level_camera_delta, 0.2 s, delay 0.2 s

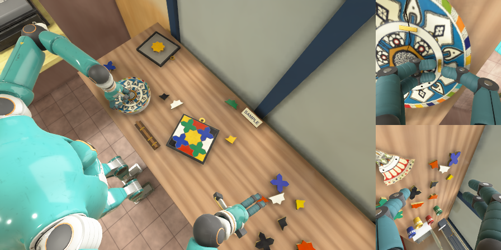R 187 640 -84, 65 76 8, 57 -55 61, 96, tips 0 -59 145, 12 58 146, -12 51 146. L -349 780 395, 1 100 -1, -52 0 -85, 8, tips 0 13 130, 12 -11 131, -12 -12 131. Base. Camera 1636, -2 94 33, 100 3 0

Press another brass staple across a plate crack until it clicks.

R500500500500500500499t500500500i500500500m500500500 L500501500500500500492t500494499i500504499m500504499
